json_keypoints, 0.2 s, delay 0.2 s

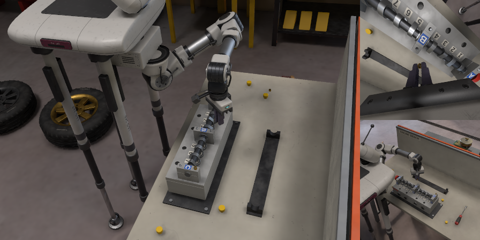R 548 -144 1034, 0 0 -100, -75 66 0, 9. Base. Camera 855 -1120 1997, -32 66 -68, 93 34 -11
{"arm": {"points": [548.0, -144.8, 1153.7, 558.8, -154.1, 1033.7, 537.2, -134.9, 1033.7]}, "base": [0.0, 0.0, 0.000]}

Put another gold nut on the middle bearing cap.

{"arm": {"points": [521.0, -172.8, 1148.7, 529.1, -177.2, 1028.6, 511.8, -167.2, 1028.7]}, "base": [-0.1, -0.2, 0.000]}
